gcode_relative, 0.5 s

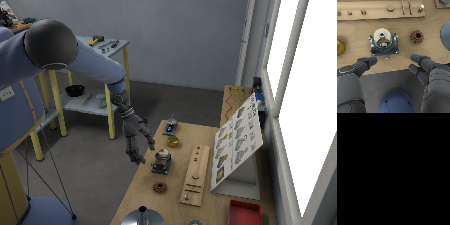R 733 -47 76, 43 -17 -89, -26 -96 5, 85, tips 0 -55 176, 15 52 177, -15 53 177. Base. Camera 943 -959 810, -11 86 -50, 99 14 2

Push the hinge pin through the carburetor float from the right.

G91 G1 X-17.0 Y-0.1 Z1.9 A-5.5 B1.0 C-15.3 S100.2
M100 (thumb) 0.0 -1.7 -0.2
M100 (index) 0.0 2.7 0.5
M100 (middle) 0.0 2.7 0.5
